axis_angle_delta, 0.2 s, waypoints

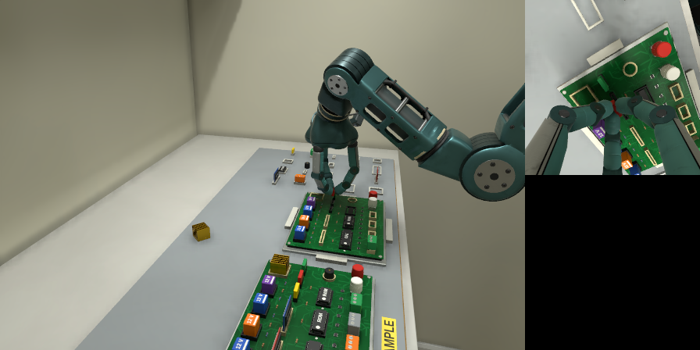R 431 -201 61, -6 1 -100, -26 97 3, 3, tips 0 -8 151, 11 6 153, -7 4 151. Base. Camera 560 524 388, 1 -92 -38, -100 -1 0

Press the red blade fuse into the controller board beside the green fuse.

position: 0.0 0.0 -0.6; rotation: 0.99 0.03 0.17 0.2; gripper: 0.0; thumb: 0.0 0.6 -0.3; index: -1.3 -0.8 -0.8; middle: 0.8 -0.5 -0.5
base: 0.0 0.0 0.0
